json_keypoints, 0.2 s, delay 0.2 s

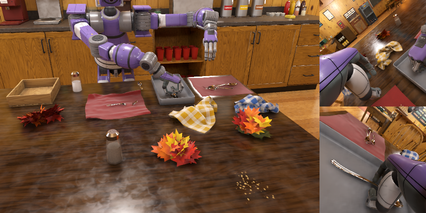R 534 291 754, 1 12 -99, 11 99 12, 7, tips 17 31 107, 18 63 108, 7 43 74, -10 40 66. L 504 461 932, 17 -5 -98, -95 24 -18, 31, tips 15 -24 124, 21 -70 125, 4 -70 126, -13 -71 122. Base. Camera 1669 21 1258, -89 15 -44, 17 99 0
{"right": {"points": [532.0, 277.0, 873.4, 532.3, 278.1, 752.7, 535.3, 304.5, 755.9], "thumb": [17.4, 31.2, 106.6], "index": [17.9, 62.8, 108.0], "middle": [6.5, 43.2, 74.2], "ring": [-9.9, 40.5, 66.3]}, "left": {"points": [483.3, 467.2, 1050.1, 479.1, 467.7, 927.5, 528.0, 455.2, 936.5], "thumb": [15.2, -23.7, 124.1], "index": [21.1, -69.7, 125.4], "middle": [4.0, -70.2, 125.6], "ring": [-12.7, -70.5, 121.9]}, "base": [0.0, 0.0, 0.000]}

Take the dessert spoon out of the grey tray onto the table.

{"right": {"points": [531.8, 276.6, 878.1, 532.1, 277.7, 757.4, 535.0, 304.0, 760.6], "thumb": [17.4, 31.0, 106.6], "index": [17.3, 62.8, 107.9], "middle": [5.7, 43.6, 73.6], "ring": [-9.9, 40.5, 66.4]}, "left": {"points": [483.3, 467.2, 1050.1, 479.1, 467.7, 927.5, 528.1, 455.2, 936.5], "thumb": [15.3, -23.5, 124.1], "index": [21.1, -69.8, 125.4], "ring": [-12.7, -70.6, 121.8]}}
